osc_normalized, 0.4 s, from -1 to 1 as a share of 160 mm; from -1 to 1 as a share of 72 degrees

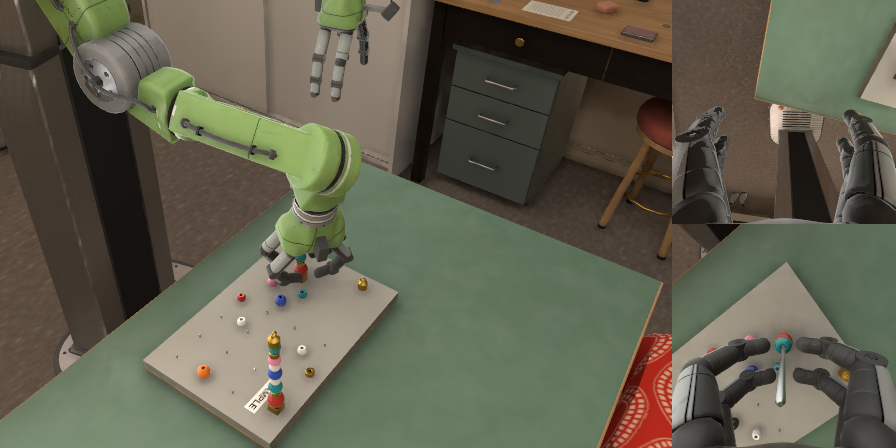R 433 -201 51, -18 21 -96, 76 65 0, 25, tips 18 -21 131, 18 20 131, -18 17 129, -18 -17 129. L 372 111 223, 0 0 -100, 0 -100 0, 126, tips 18 74 147, 18 -74 147, -18 -74 147, -18 74 147. Base. Camera 699 -861 726, -24 73 -63, 94 34 4

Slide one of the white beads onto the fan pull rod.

[0.003, -0.004, 0.074, 0.000, 0.000, 0.000, 0.65, 0.000, 0.015, 0.001, 0.000, -0.008, 0.001, 0.000, 0.000, 0.000, 0.000, 0.000, 0.000, 0.000, 0.000, 0.000, 0.000, 0.000, 0.000, -1.00, 0.000, 0.000, 0.000, 0.000, 0.000, 0.000, 0.000, 0.000, 0.000, 0.000, 0.000, 0.000, 0.000, 0.000, 0.000]
